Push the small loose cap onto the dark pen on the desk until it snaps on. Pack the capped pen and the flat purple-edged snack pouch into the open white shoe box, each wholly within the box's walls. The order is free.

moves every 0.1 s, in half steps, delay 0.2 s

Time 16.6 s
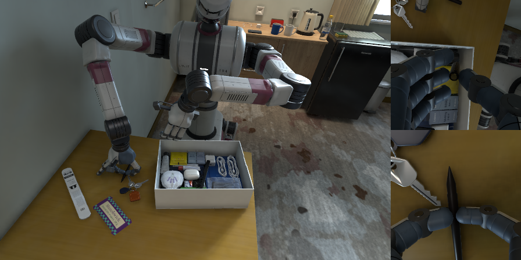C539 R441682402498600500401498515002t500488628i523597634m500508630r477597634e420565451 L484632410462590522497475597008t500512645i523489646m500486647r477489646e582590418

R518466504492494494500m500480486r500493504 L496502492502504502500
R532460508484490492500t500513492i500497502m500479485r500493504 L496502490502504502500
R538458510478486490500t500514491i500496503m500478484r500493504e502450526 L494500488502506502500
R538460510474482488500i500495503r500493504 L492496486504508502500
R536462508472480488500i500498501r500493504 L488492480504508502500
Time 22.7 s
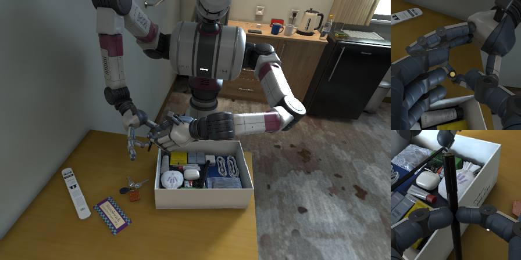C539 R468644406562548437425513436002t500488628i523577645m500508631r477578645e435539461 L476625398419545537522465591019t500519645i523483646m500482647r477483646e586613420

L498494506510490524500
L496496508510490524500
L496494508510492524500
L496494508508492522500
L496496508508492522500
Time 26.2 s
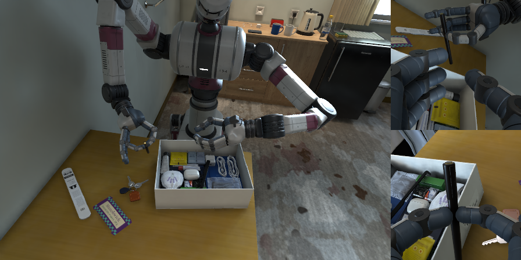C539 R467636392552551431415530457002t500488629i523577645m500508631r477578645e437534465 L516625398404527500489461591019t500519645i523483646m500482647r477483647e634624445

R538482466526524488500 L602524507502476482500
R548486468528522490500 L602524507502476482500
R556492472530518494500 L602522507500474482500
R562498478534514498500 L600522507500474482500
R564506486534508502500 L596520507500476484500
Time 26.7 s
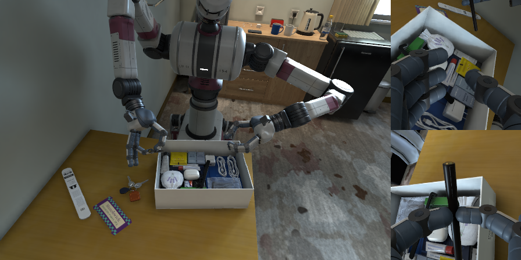C539 R476633384544561434412544482002t500488629i523577645m500508631r477578645e443532466 L540631400411541482465463586019t500519645i523483646m500482647r477483647e651613460

R560508486530506506500e392574469 L590520505500476486500
R552512486528506512500e420584457 L586516505500476486500
R556520494532502516500e480570450 L584512503498478486500
R560528500532496518500 L566508500496482488500
R560536504532494520500 L542504498498488490500
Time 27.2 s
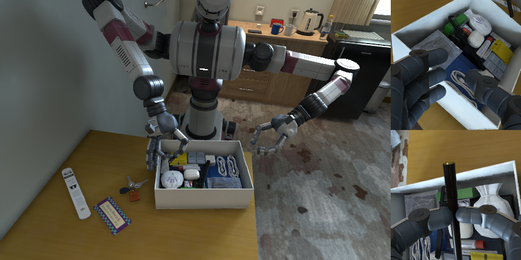C539 R493636380534582454408539503002t500488629i523577645m500508631r477578645e428547458 L567636401425553460440471574019t500519645i523483646m500482647r477483647e662597484

R552542506528494522500 L520498498498494494500
R548550510526494526500
R542554512524494526500
R534554512522494522500
R524548512516494518500
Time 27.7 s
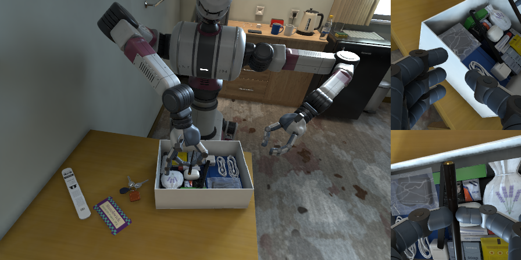C539 R505646382518595476402520505002t500488629i523577645m500508631r477578645e441555447 L573636401430556455434475571019t500519645i523483646m500482647r477483647e663593488

R516542510512496516500
R512540510510496512500
R510540510508498512500
R506536508506498510500
R506530508506498508500
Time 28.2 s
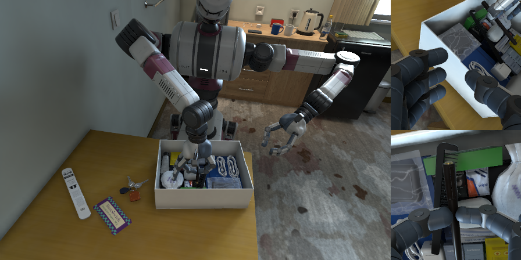C539 R510658386505599490400505503002t500488629i523577645m500508631r477578645e455564441 L573636401430556456435474571019t500519645i523483646m500482647r477483647e663593488

R502520506 L500500500
Rt500515490m500477483
R500502500
R500502500500500500500
hold
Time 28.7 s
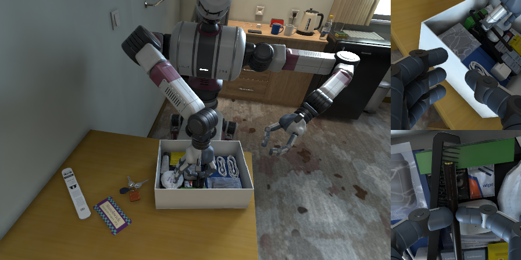C539 R511664387500600493400500502002t500488629i523577645m500508631r477578645e460569439 L573636401430556456435474571019t500519645i523483646m500482647r477483647e663594488

Ri500501500m500478483
Rt500507495i500509496m500487490r500508496
Rt500497499i500514492m500502497r500514492
Rt500490501i500520487m500511499r500518489
Rt500489502i500518487m500513500r500514490
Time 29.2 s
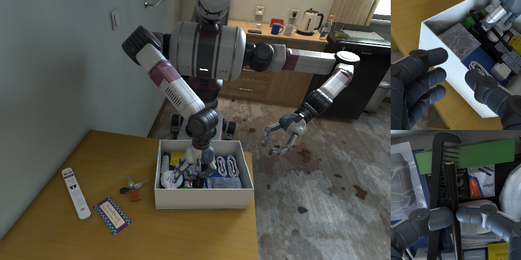C539 R511664387500600493400500502003t500488628i523585642m500508630r477585641e460569439 L573637401430556456435474571019t500519645i523483646m500482647r477483647e663594488

Rt500492501r500510493
Rm500505501r500507495
Rt500499499
Rr500502498
hold
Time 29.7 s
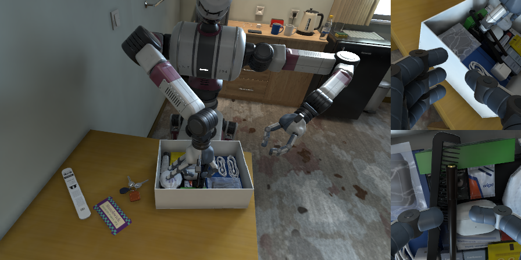C539 R511664387500600493400500502025t500478629i523602629m500520630r477602630e460569439 L573636401430556456435474571019t500519645i523483646m500482647r477483647e663594488

R500496500e506494502
R500486500r500503497
R500470500t500494500m500506500r500503498
R500452500t500487502m500513502
R500438498m500511501
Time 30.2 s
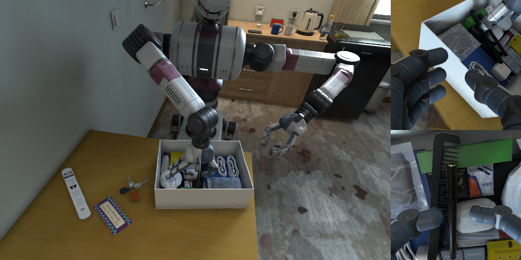C539 R511662387500600493400500502025t500478629i523603629m500521631r477600632e460568440 L573636401430556456435474571019t500519645i523483646m500482647r477483647e663593488

R502436500
R500442500m500503500
R500460500
R500476500
hold
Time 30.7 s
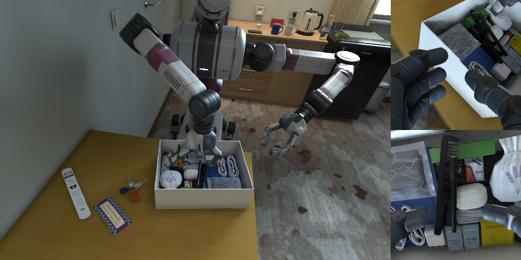C539 R511646387500600493400500502050t500465630i523603629m500533632r477602629e458560443 L573636401430556456435474571019t500519645i523483646m500482647r477483647e663593488

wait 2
Rm500501501
Rt500494507m500507507
Rt500480514m500521513
Rt500471514m500532513
Rt500470509m500528508
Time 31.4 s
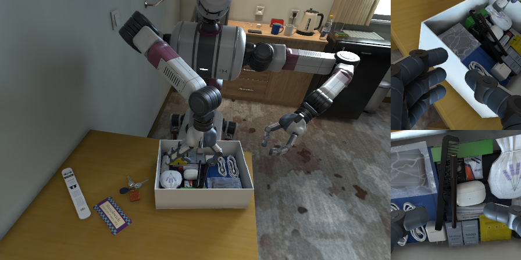C539 R511645387500600493400500502058t500462634i523603629m500537636r477602629e458559443 L573636401430556456435474571019t500519645i523483646m500482647r477483647e663593488

hold
Rt500487499m500510500
Rt500493498
Rt500496499
R496498498498500500500t500504499m500494500
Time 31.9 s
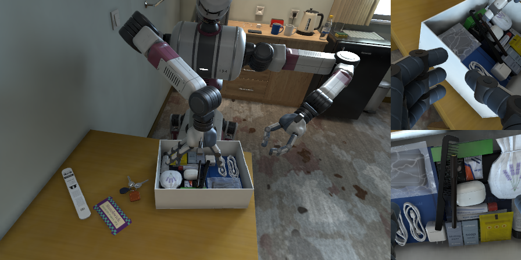C539 R511645387500600493400500502126t500427646i523603629m500572647r477602629e458559443 L573636401430556456435474571019t500519645i523483646m500482647r477483647e663593488

R482498498492498500500t500512500m500488500
R462496496486494500500m500489500e468472516
R440498492476490500500t500510499m500490499e450460526
R426498486468486498500t500507499m500490499e440456532
R420502485466484498500t500506500m500489500
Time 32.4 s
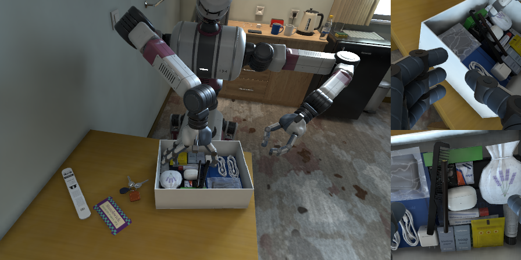C539 R506645386500599486400500499109t500436645i523603629m500562647r477602629e455556445 L573636401430556456435474571019t500519645i523483646m500482647r477483647e663593488

R420504483468482498500t500506500m500488500
R420508481468480498500t500507500m500488500
R416512477468480496500t500508500m500488500
R412514477470478496500t500508500m500495500
R410516475472476496500t500509500m500495500
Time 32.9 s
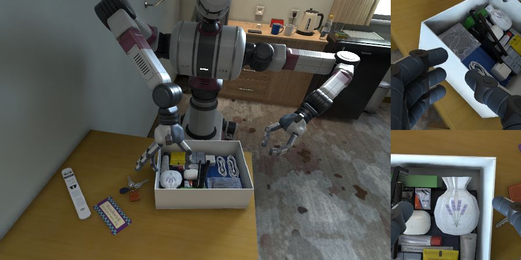C539 R485646381507590458402500483082t500445645i523603629m500545647r477602629e439548453 L573637401430556456435474571019t500519645i523483646m500482647r477483647e663593488

R408518469474474496500t500509500
R404524467476472496500t500509500
R402530465480468496500t500501500i500500501m500494500
R402534463482468496500m500499500
R408532457484466496500t500501500m500497500e512526476
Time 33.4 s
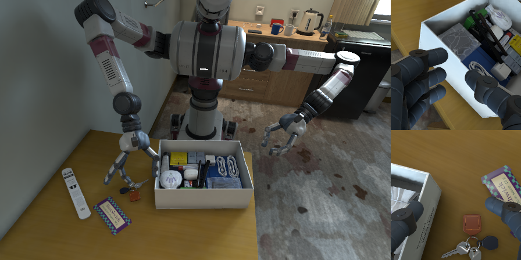C539 R462651373524578442408498460065t500456645i523603629m500539647r477602629e420551458 L573637401430556456435474571019t500519645i523483646m500482647r477483647e663593488

R416540461488466496500t500511499i500498502m500486498r500497503e506550466
R428546466490466496500t500504500i500501499m500502500r500501500e494568466
R448544472492472496500t500503499
R470536480494480498500t500499500m500508501r500501499
R486524488496488498500
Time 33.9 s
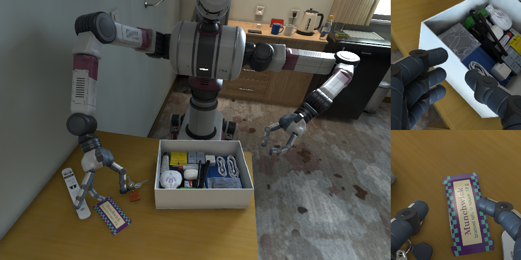C539 R439662363546570445426495433056t500461645i523601630m500534646r477602630e420565451 L573637401430556456435474571019t500519645i523483646m500482647r477483647e663594488

R496512496
hold
hold
Rr500502498
hold
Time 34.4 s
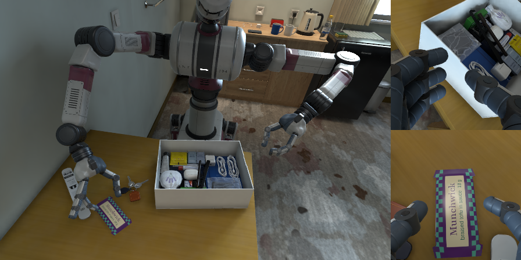C539 R438666361550568446430495429060t500460645i523601630m500538647r477601630e419571449 L573636401430556456435474571019t500519645i523483646m500482647r477483647e663594488

R502510496
R506524492
R508542490
R508552490
R506546492500502500500
R502534496
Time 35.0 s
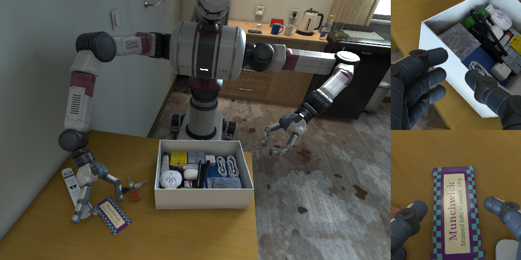C539 R439672360550568446430495429060t500460645i523601630m500538647r477601631e420575447 L573637401430556456435474571019t500519645i523483646m500482647r477483647e663594488

R500518500
R500508500
hold
Rt500502500m500498500r500502498
Rt500510500m500490500
Rt500512500m500488500
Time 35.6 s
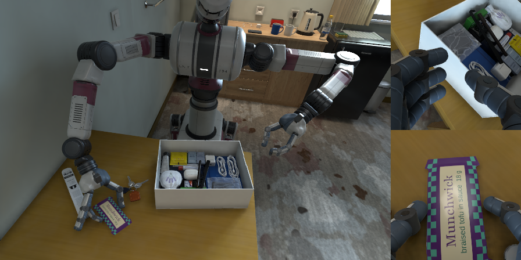C539 R439678359549568446429495429060t500460645i523601630m500538647r477601631e420582446 L573636401430556456435474571019t500519645i523483646m500482647r477483647e663593488

Rt500512500m500488500r500502498
Rt500512500m500487500
Rt500513500m500487500
Rt500513499m500486499
Rt500513499m500493499
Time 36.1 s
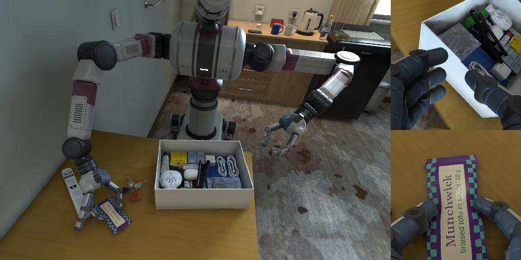C539 R439678359549568446429495429037t500471645i523601630m500526647r477600631e420582446 L573637401430556456435474571019t500519645i523483646m500482647r477483647e663594488

Rt500506500m500494500
Rt500505500m500496500
Rt500503499i500501499m500494498
Rt500509497i500499501m500487494r500500499
Rt500512495i500495504m500481491r500496503
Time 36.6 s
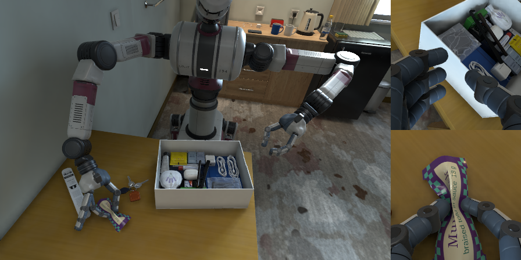C539 R439678359549568446429495429010t500485645i523601631m500513647r477600632e420582446 L573636401430556456435474571019t500519645i523483646m500482647r477483647e663594488

Ri500493506m500484493r500494505
Rt500508497i500493506m500487495r500495504
R500496500i500494505m500489495r500496503
R500488500t500507497i500495504m500490496
R500478500t500505498i500496503m500493497r500497502
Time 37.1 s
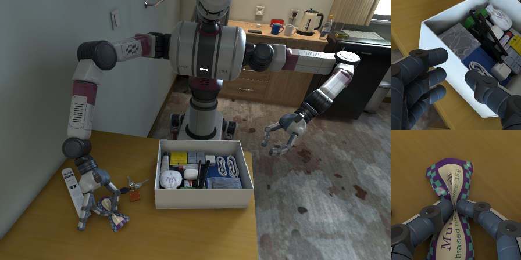C539 R439678359549568446429495429002t500488644i523593637m500508645r477592638e420581446 L573637401430556456435474571019t500519645i523483646m500482647r477483647e663594488

R500470500t500504499i500498501m500495499r500499501
R500464500i500500499r500501499
R500458500i500502498
R500462500t500503499i500505497m500496498r500502498
R500470500i500507495m500496498r500505496
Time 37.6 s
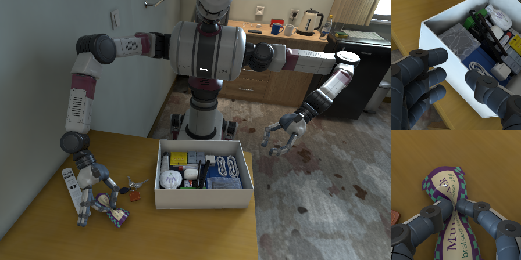C539 R439670359549568446429495430003t500488644i523586642m500508646r477588640e420575447 L573636401430556456435474571019t500519645i523483646m500482647r477483647e663594488

R500484500i500508495m500497499r500507495
Rt500502500i500507495m500498500r500508494
R500500500t500501500i500507495m500499500r500508494
Ri500505496r500507494
Ri500504497r500507494
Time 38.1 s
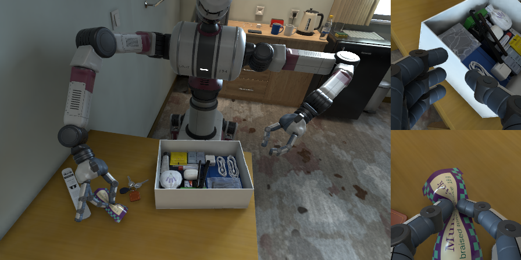C539 R439666359549568446429495429003t500488645i523594637m500508646r477591639e421572448 L573637401430556456435474571019t500519645i523483646m500482647r477483647e663594488

Ri500504497r500507494
Rr500507494
Rr500507494
Ri500502498m500499500
Ri500503498r500506495
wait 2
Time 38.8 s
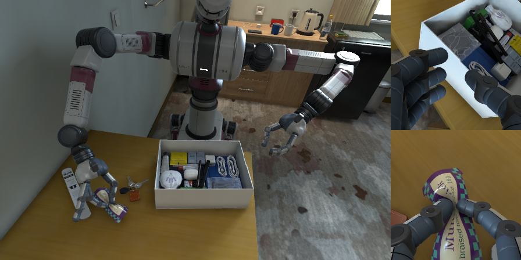C539 R439666359549568446429495429003t500488645i523598633m500509647r477596635e421572448 L573636401430556456435474571019t500519645i523483646m500482647r477483647e663594488

hold
hold
Rr500503497
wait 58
R508484502
R520468506
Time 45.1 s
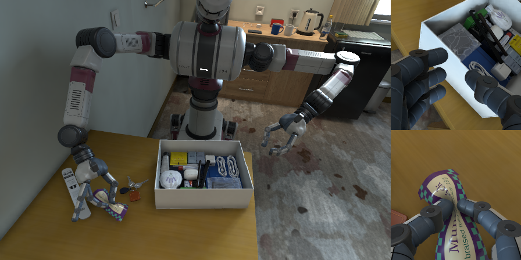C539 R439666359549568446429495429003t500488645i523601631m500509647r477597634e421572448 L573636401430556456435474571019t500519645i523483646m500482647r477483647e663594488

R538446512e518446512
R552436518e528432516
R560432522e528428522
R566438528502500502500
R570444532
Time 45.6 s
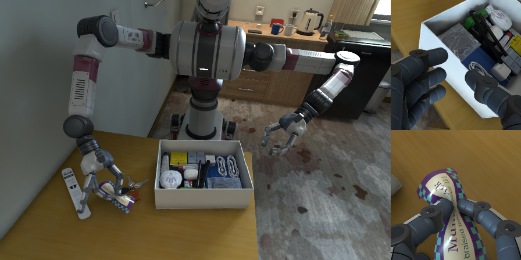C539 R448654362549568446429495430003t500488645i523601631m500509647r477597634e425558452 L573636401430556456435474571019t500519645i523483646m500482647r477483647e663593488

R576452537502498502500
R578460541504498502500
R580466543504498504500
R582474545
R584482545502500504500
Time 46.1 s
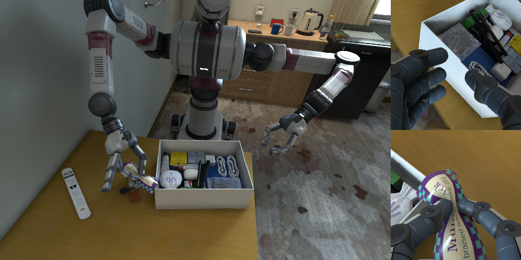C539 R465642370548570447429494429003t500488645i523601631m500509647r477597634e430545458 L573637401430556456435474571019t500519645i523483646m500482647r477483647e663593488

R582492547
R584502547502498502500
R584514549502498500500
R582524549
R574534542500500498500
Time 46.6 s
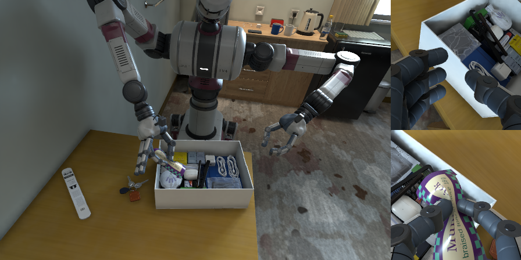C539 R486638382545572448430493429003t500488645i523601631m500509647r477597634e429541462 L573637401430556456435474571019t500519645i523483646m500482647r477483647e663593488

R570544536498502496500
R560556530496502494500
R546562524496502492500
R530558516496502492500
R520548510
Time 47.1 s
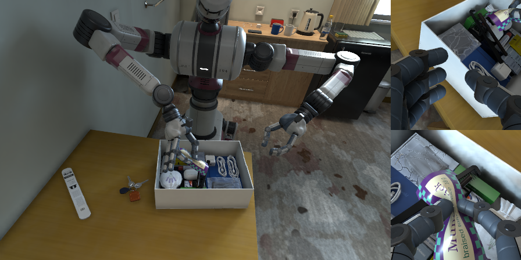C539 R506648393546571447429494430003t500488645i523601631m500509647r477597634e417565453 L573636401430556456435474571019t500519645i523483646m500482647r477483647e663593488

R512538506498500496500
R508528502
R502518500
hold
hold
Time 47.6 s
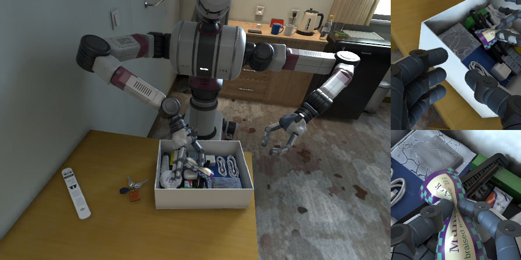C539 R511660396549568445428495431003t500488645i523601631m500509647r477597634e416582448 L573636401430556456435474571019t500519645i523483646m500482647r477483647e663593488

hold
hold
Rt500501500m500499499r500503498
Rt500495500m500505500
Rt500486500i500501499m500515500r500504496
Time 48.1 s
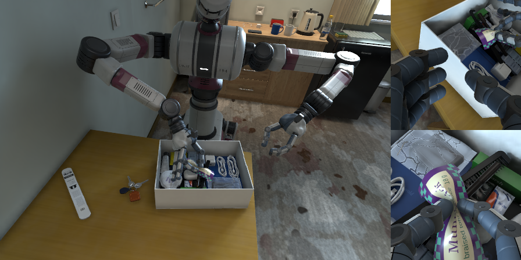C539 R511660396549568445428495431003t500488645i523601631m500509647r477597634e416582448 L573637401430556456435474571019t500519645i523483646m500482647r477483647e663593488

Rt500481500i500502498m500520500r500504496
Rt500483500m500517500
hold
Rt500495500
hold
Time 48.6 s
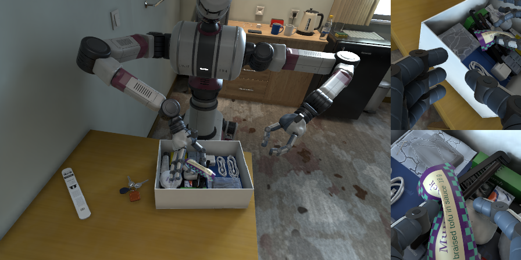C539 R511661396549568445428495431042t500470645i523602629m500529647r477602629e416582448 L573636401430556456435474571019t500519645i523483646m500482647r477483647e663593488

R500496500
R500482500
R500466500t500495500m500505500
R502450502t500492500m500508500
R504440510502498502500m500507500e502440514
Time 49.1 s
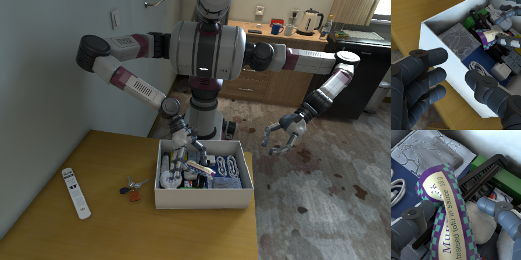C539 R511658396549568445428495431045t500468645i523603629m500531647r477603629e416581448 L573637401430556456435474571019t500519645i523483646m500482647r477483647e663593488

R506432532506492506500
R508434554512486510500
R506442572522484510500
R499454582530484510500e554364558
R493464582532488506500e520412552
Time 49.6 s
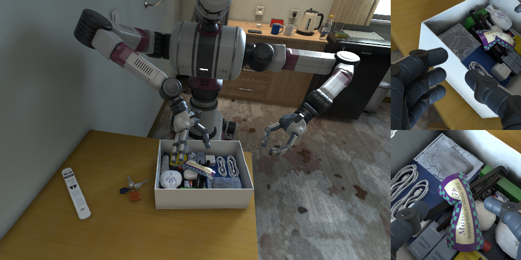C539 R512641406549575455434498425060t500461645i523603629m500538647r477603629e420555456 L573636401430556456435474571019t500519645i523483646m500482647r477483647e663593488

R491470580532492504500e478476534
R489478580530492504500
R488484574524492504500
R490490554514492504500
R494494532508494504500
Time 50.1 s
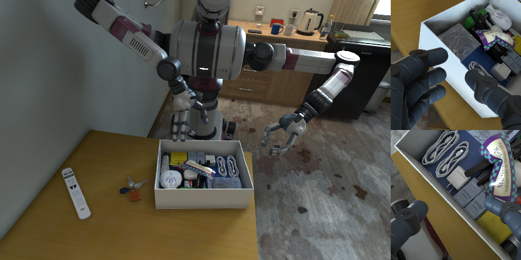C539 R509634427548585479440514421060t500461645i523603629m500538647r477603629e417546465 L573637401430556456435474571019t500519645i523483646m500482647r477483647e663593488

R498498514
hold
R500500502
hold
R500500500
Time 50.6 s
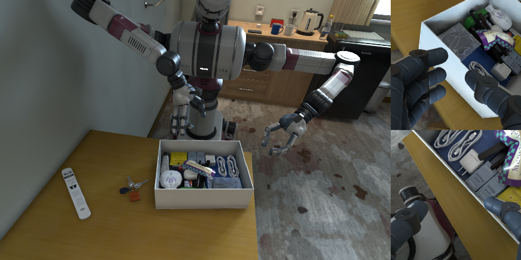C539 R508633431547587483442516420060t500461645i523603629m500538647r477603629e415546466 L573637401430556456435474571019t500519645i523483646m500482647r477483647e663593488

hold
hold
hold
hold
hold
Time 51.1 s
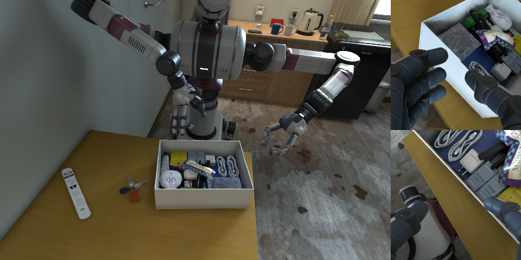C539 R508633431547587483442516420060t500461645i523603629m500538647r477603629e415546466 L573636401430556456435474571019t500519645i523483646m500482647r477483647e663593488

hold
hold
hold
hold
hold
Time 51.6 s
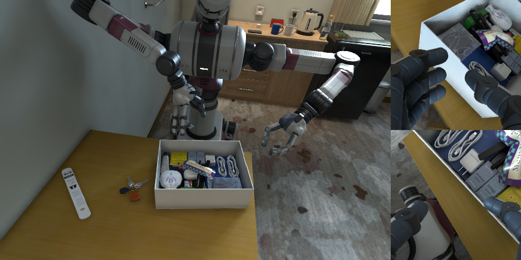C539 R508633431547587483442516420060t500461645i523603629m500538647r477603629e415546466 L573636401430556456435474571019t500519645i523483646m500482647r477483647e663593488

done
